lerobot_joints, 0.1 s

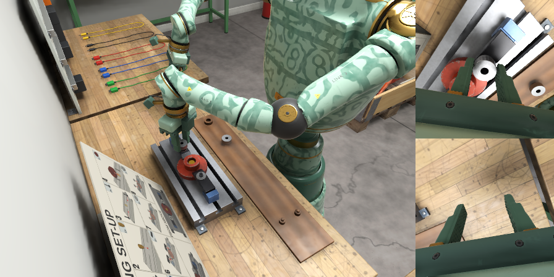R joints 53 71 -65 129 84 -97 -80, 392 -321 128, 30 -7 -95, -22 -98 0, 59. L joints 64 -3 -66 65 94 -121 -143, 488 -34 95, -1 0 -100, -89 -46 0, 33. Torso joints 424. Base. Camera 694 545 688, -33 -65 -69, -88 48 -3
{"right_j1.pos": 52.7, "right_j2.pos": 71.2, "right_j3.pos": -65.1, "right_j4.pos": 129.3, "right_j5.pos": 84.1, "right_j6.pos": -96.5, "right_j7.pos": -80.4, "right_grip.pos": 53, "left_j1.pos": 64.5, "left_j2.pos": -2.8, "left_j3.pos": -66.5, "left_j4.pos": 64.6, "left_j5.pos": 94.4, "left_j6.pos": -120.7, "left_j7.pos": -142.7, "left_grip.pos": 30, "t1.pos": 424.1, "forward.pos": 0.0, "left.pos": 0.0, "turn_left.pos": 0.0}

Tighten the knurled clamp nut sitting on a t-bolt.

{"right_j1.pos": 52.6, "right_j2.pos": 71.3, "right_j3.pos": -65.1, "right_j4.pos": 129.3, "right_j5.pos": 84.1, "right_j6.pos": -96.5, "right_j7.pos": -80.4, "right_grip.pos": 53, "left_j1.pos": 64.4, "left_j2.pos": -2.8, "left_j3.pos": -66.3, "left_j4.pos": 64.9, "left_j5.pos": 94.4, "left_j6.pos": -121.1, "left_j7.pos": -151.8, "left_grip.pos": 21, "t1.pos": 424.1, "forward.pos": 0.0, "left.pos": -0.1, "turn_left.pos": 0.0}
